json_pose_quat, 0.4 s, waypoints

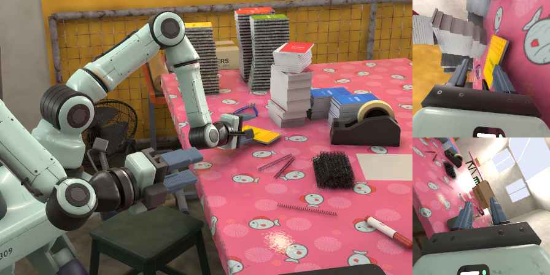R 453 -17 273, 28 96 -3, 34 -7 94, 40. L 150 671 54, 3 98 -19, -1 -19 -98, 56. Camera 1024 -761 712, -54 75 -38, 82 58 -2
{"right": {"position": [0.453, -0.017, 0.273], "rotation": [0.023, -0.223, -0.682, -0.696], "gripper": 0.040}, "left": {"position": [0.150, 0.671, 0.054], "rotation": [0.637, -0.771, 0.013, -0.011], "gripper": 0.056}}

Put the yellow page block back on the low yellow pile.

{"right": {"rotation": [0.023, -0.223, -0.683, -0.696]}, "left": {"position": [0.150, 0.684, 0.054]}}
